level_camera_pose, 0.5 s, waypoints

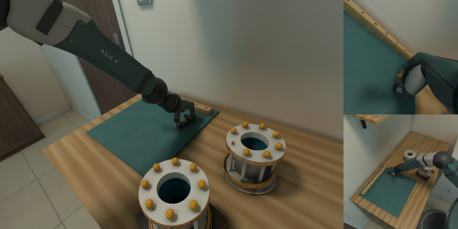R 3 420 534, 3 100 2, 75 -4 66, 3, tips 18 33 106, 18 58 107, 7 44 71. Base. Camera 425, -7 57 82, 99 13 0
R501605383503600502575496566003t500500500i500500500m500500500 B500500500

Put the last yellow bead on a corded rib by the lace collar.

R505593375503600502578496562002t500501500i500498499m500500497
